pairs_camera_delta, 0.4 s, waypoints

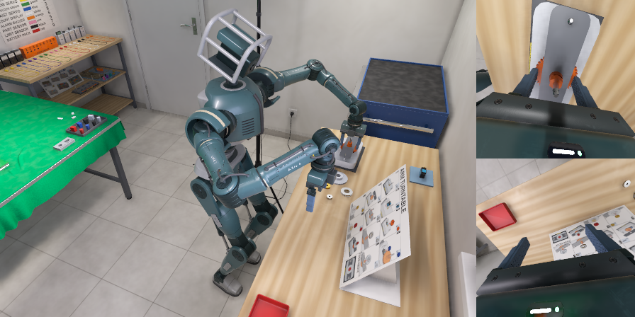R 249 118 1015, 3 79 61, 51 -54 67, 110. L 563 -69 1622, 3 78 62, 87 28 -39, 67. Base. Camera 1037, -3 -79 -61

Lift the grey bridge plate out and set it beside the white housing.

R: position x=+0 y=+1 z=+1 | L: position x=+0 y=+0 z=+0 grip=-24 | base forward=+0 left=+0 turn_left=+0.0
